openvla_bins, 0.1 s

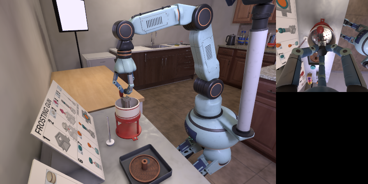R -53 -10 665, 2 90 43, 100 -2 0, 22, tips 0 -18 146, 16 10 146, -17 9 146. Base. Camera 498, -2 -91 -42

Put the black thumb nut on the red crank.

128 128 128 128 128 128 12 128 128 128 128 128 128 128 128 128 128 128 128
